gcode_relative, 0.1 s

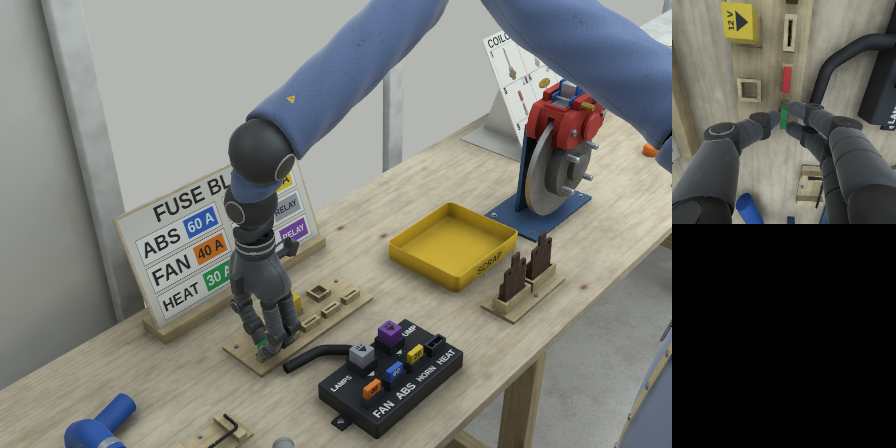R 733 12 828, 0 0 -100, -98 21 0, 6, tips 0 -15 177, 15 14 178, -15 13 179. Camera 115 756 1688, 45 -70 -56, -85 -52 -3

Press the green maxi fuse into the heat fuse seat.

G91 G1 X0.0 Y0.0 Z0.0 A0.0 B0.0 C0.0 S0.0
M100 (thumb) 0.0 4.5 -1.7
M100 (index) 0.0 -4.3 -0.8
M100 (middle) 0.0 -3.4 -0.7
